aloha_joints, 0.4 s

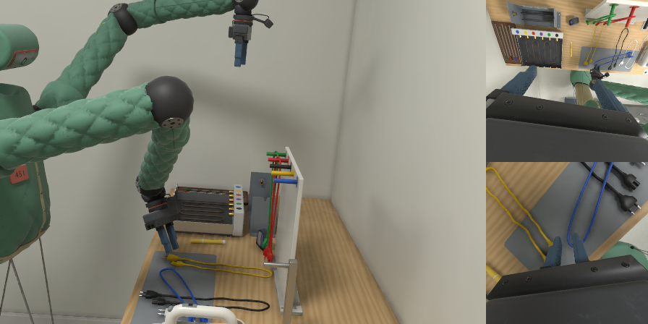R joints 113 -7 -121 118 -101 74 -29, 527 180 84, 42 -20 -88, -44 -90 0, 22. L joints -12 131 30 93 131 -99 22, 654 489 641, 0 0 -100, 0 -100 0, 110. Torso joints 648. Camera 895 -1323 760, -11 96 -25, 99 13 8
[-0.210, 2.289, 0.532, 1.617, 2.287, -1.732, 0.381, 1.00, 1.966, -0.114, -2.107, 2.066, -1.762, 1.299, -0.510, 0.20, 0.648]

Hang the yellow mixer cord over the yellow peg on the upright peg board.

[-0.209, 2.289, 0.532, 1.617, 2.287, -1.732, 0.382, 1.00, 1.966, -0.112, -2.109, 2.063, -1.764, 1.296, -0.522, 0.20, 0.648]
